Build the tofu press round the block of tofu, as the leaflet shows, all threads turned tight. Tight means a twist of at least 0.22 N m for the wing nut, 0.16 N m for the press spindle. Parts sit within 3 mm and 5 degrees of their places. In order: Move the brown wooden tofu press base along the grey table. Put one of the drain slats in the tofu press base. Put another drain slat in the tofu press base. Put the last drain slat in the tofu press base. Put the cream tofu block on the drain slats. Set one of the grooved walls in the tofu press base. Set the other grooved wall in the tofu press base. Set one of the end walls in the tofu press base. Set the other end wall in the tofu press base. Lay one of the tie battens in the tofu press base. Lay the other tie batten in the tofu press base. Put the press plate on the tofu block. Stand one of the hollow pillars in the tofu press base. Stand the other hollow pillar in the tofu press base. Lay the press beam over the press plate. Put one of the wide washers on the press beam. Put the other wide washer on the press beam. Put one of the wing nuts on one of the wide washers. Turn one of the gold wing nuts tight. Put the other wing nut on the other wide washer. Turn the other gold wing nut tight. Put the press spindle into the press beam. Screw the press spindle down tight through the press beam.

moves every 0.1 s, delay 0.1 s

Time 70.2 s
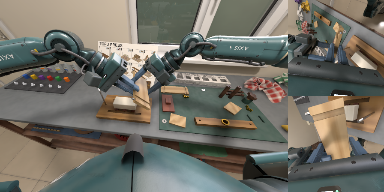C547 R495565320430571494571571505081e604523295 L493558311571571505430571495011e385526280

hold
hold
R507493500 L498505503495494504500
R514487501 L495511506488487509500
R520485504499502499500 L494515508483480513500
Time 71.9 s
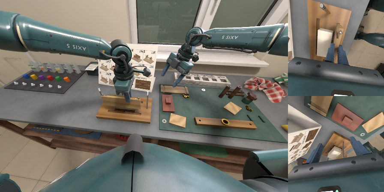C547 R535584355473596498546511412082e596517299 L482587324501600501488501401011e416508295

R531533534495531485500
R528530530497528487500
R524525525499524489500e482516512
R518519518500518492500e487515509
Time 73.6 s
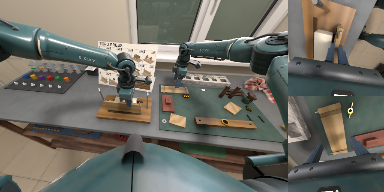C547 R553601374500600500489500401082e583525308 L483595324497600501488501401011e420512298

L500507500
L500505500
L500503500
L501502500
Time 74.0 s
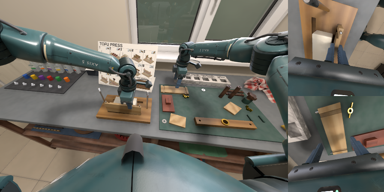C547 R553601374500600500489500401082e583525308 L483598324497600501488501401011e420513298

L501501500
L501501500500500499500
L500501500500500498500
L500502500500500497500
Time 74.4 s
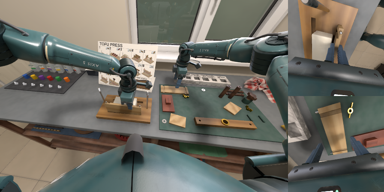C547 R553601374500600500489500401082e583525308 L483599324497600501488501401011e420513299

L500502500499500497500
L500502500
L500502500500500499500
L500502500
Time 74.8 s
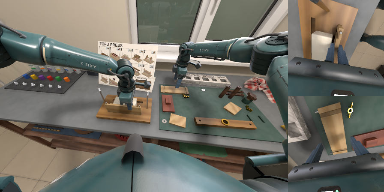C547 R553601374500600500489500401082e583525308 L483600324500600500488501401011e418514298

hold
L500502500
hold
hold
L500501500500500500510
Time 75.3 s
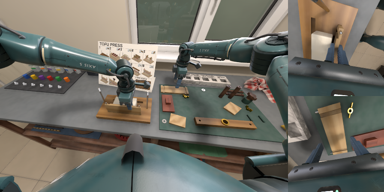C547 R553601374500600500489500401082e583525308 L483600324501600501488501401011e417515298

L500500500500500500509
hold
R500500500
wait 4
R501512500
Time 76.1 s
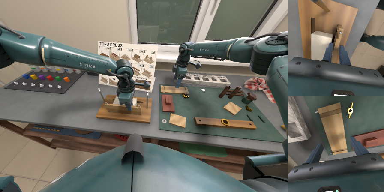C547 R553602374500600500489500401082e583525308 L483600324501600501488501401020e417514298

R502524500
R502530501
R501529501
R500524500
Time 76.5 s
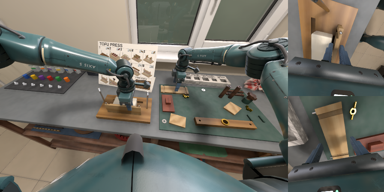C547 R554610374500600500489500401082e583530309 L483600324501600501488501401020e417514298

R500518500
R500509500
hold
hold
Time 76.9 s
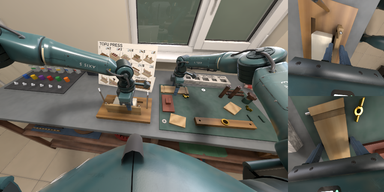C547 R554618374500600500489500401082e581534310 L483600324501600501488501401020e417514298

R500500500500500500460
R500500500500500500460
R500500500500500500460
R500500501500500500460
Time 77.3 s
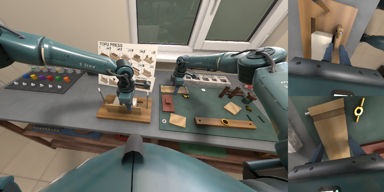C547 R554618374500600500489500401070e582534309 L483600324501600501488501401020e417514298

R500500500500500500490
R500500500500500500490
R500500500500500500490
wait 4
R499489499500499500500 L500489500500499500500
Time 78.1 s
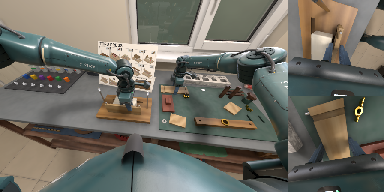C547 R554618374500600500489500401070e581534310 L483600324501600501488501401020e417514298

R497477497500497501500 L500477500500496498512
R489466490500491504500 L499469501500485493500
R480460482500484508500 L498466502499474489500e478485484
R471457475501477511500 L498465502497468486500
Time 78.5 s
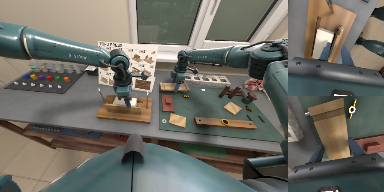C547 R550607371496600500499500400070e585529308 L482589324508600501504501400032e413511296

R466459469502471513500 L498467503495466484500
R462463466504468515500 L498469503493466484500
R460466464506467516500 L498469504491466484500
R460468463508467516500e517495488 L498468504489467484500
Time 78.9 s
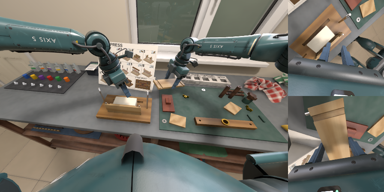C547 R535589357476597498542509410070e595522301 L481574325531595503552485416032e402507287

R460470463510468516500e515497489 L497468503487468483500
R459473463512468517500 L497468503485468483500
R460476464514469517500 L497469504483469483500e484499484
R461477464516470517500 L498469504481472484500
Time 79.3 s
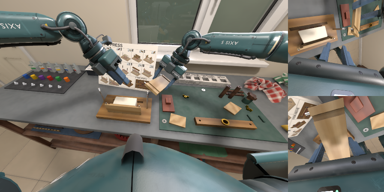C547 R515576338451587496576540449070e602522296 L480558327556583504578450463032e390507278

R461477464517472517500 L498472504481474484500
R464479467517475515500 L501481503484480487500
R469481471516479514500 L505490502488486491500
R477486479512485511500 L510502502493492495500
